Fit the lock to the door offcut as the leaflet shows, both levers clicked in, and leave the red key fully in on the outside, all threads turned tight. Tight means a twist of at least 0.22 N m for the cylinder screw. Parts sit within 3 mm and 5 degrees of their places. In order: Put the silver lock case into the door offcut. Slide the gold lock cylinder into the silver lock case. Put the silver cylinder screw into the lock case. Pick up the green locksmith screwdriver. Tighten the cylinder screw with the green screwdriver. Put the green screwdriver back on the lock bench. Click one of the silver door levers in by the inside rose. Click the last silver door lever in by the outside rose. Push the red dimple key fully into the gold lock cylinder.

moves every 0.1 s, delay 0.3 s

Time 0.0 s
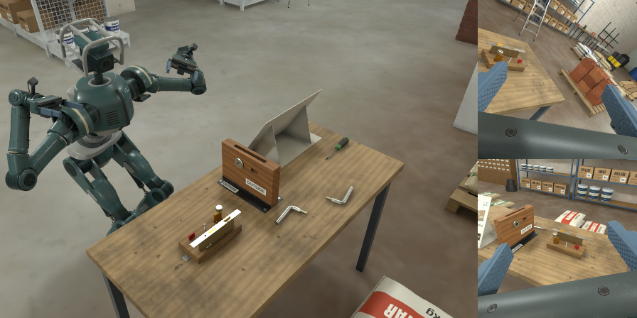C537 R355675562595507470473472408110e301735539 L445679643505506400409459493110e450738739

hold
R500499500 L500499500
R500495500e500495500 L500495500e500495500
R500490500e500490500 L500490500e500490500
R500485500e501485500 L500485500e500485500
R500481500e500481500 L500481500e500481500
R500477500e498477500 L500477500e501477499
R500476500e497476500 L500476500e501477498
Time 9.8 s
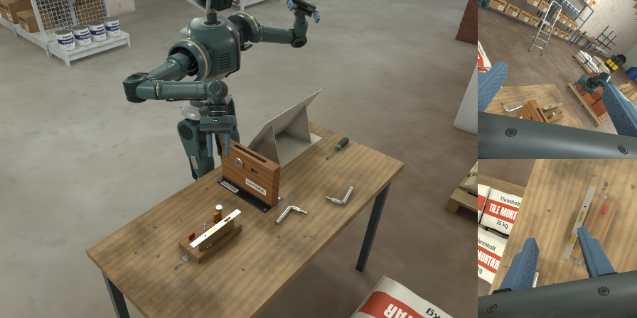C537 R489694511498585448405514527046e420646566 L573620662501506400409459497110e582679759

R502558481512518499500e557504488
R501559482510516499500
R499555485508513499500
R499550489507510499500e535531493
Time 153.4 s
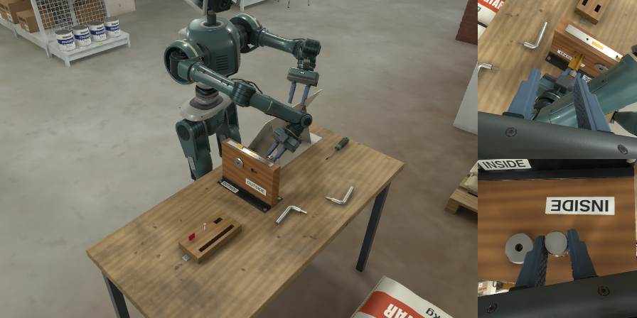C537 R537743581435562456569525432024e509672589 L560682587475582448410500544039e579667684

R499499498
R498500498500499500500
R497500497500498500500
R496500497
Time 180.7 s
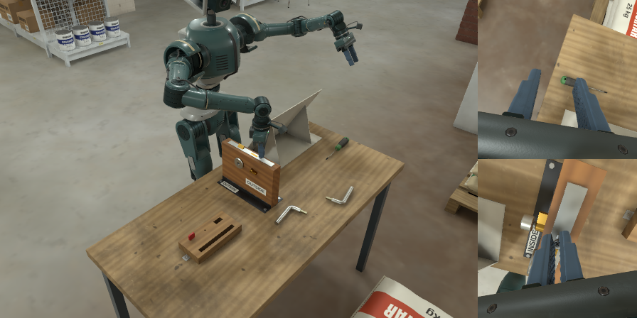C537 R528724562503600502477502403008e453655556 L639682682547582467441501419039e583668763

R503500502
R502500503
R501500503
R500500502
R500500501
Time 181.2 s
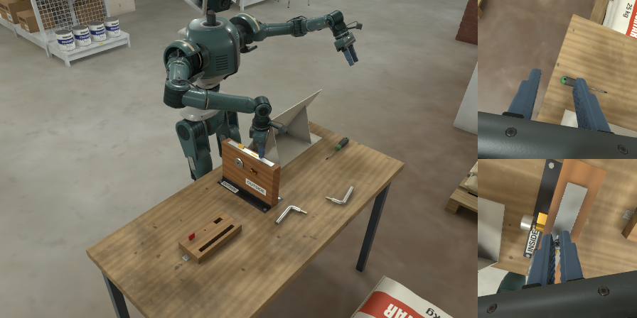C537 R528724562503600501477502403008e453655556 L639682682547582467441501419039e583668763

R500500500
R502500500
R504499501
R504499501
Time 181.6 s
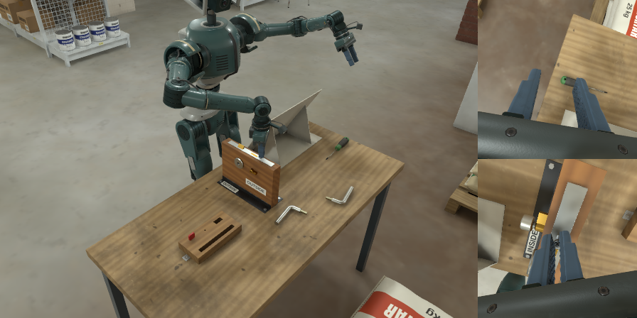C537 R528724562503600501477502403008e452655556 L639682682547582467441501419039e583668763

R504499501
hold
hold
hold
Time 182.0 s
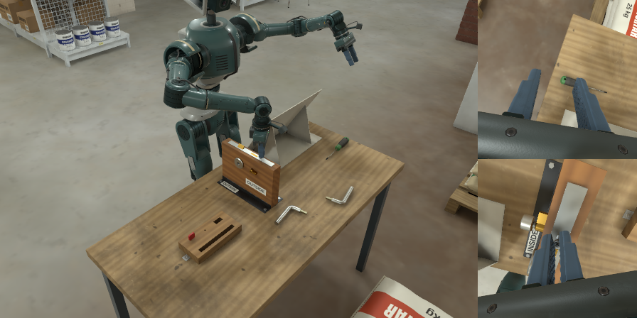C537 R528724562503600501477502403008e453655556 L639682682547582467441501419039e583668763

R504500501
R504502500
R504504500
R502500500500500500500
R502500500500500499500
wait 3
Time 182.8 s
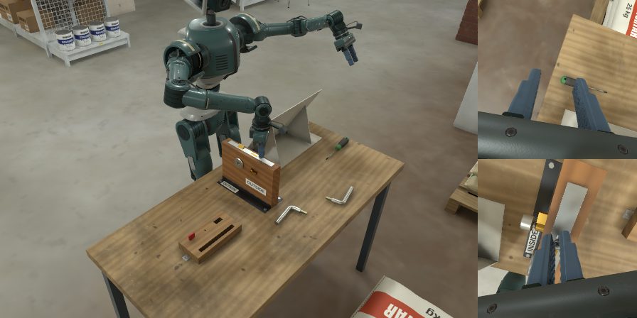C537 R528724562502600501477502403008e453655556 L639682682547582467441501419039e583668763

hold
R505499500501499499500
hold
R505498499500500498500
hold
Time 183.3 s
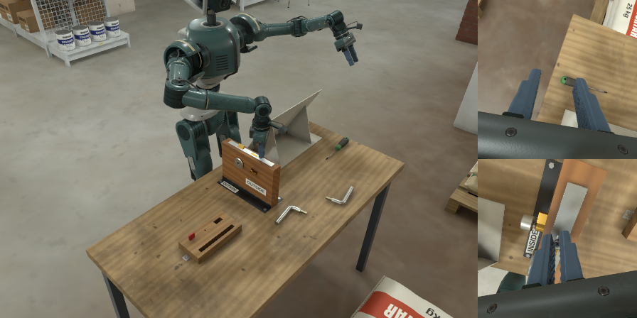C537 R528724562503600502477502403008e453655556 L639682682547582467441501419039e583668763

hold
R504499500
R503501500500500499500
R502502500
hold
R502502501
R502501501
hold
R501500501
hold
